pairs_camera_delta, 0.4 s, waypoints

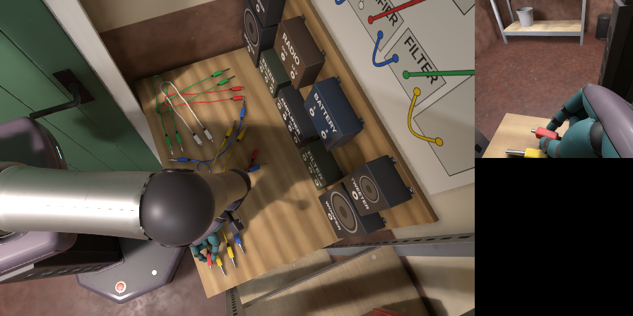R -79 270 816, 15 82 55, -96 25 -12, 2, tips 17 34 125, 16 58 126, 7 45 62, -10 43 56, -22 42 51. Base. Camera 892, 4 -30 -95

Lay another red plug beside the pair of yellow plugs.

position x=-3 y=+18 z=+11 rotation rx=+0.0 ry=+0.5 rz=+1.6 grip=-2 thumb thumb_x=-2 thumb_y=+3 thumb_z=-1 index index_x=+1 index_y=-2 index_z=-1 middle middle_x=+0 middle_y=-2 middle_z=+4 ring ring_x=+0 ring_y=-1 ring_z=+4 little little_x=+1 little_y=-2 little_z=+3 | base forward=+0 left=+0 turn_left=+0.0
